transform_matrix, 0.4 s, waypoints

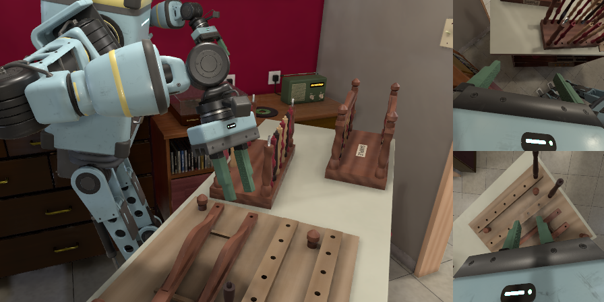R 328 -633 261, 25 -33 -91, -80 -60 0, 32. L 338 350 297, 49 -42 -76, -64 -76 0, 110. Base. Camera 265 -1178 585, 7 90 -42, 100 -7 2
right matrix: 0.544 -0.800 0.251 0.328 -0.728 -0.599 -0.332 -0.633 0.416 -0.002 -0.909 0.261; gripper: 0.032
left matrix: 0.585 -0.644 0.492 0.338 -0.491 -0.765 -0.417 0.350 0.645 0.003 -0.764 0.297; gripper: 0.110
base: 0.000 0.000 0.000

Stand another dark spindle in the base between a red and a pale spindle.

right matrix: 0.500 -0.835 0.229 0.308 -0.759 -0.550 -0.349 -0.747 0.417 0.001 -0.909 0.241
left matrix: 0.586 -0.644 0.492 0.339 -0.491 -0.765 -0.417 0.350 0.645 0.003 -0.764 0.296
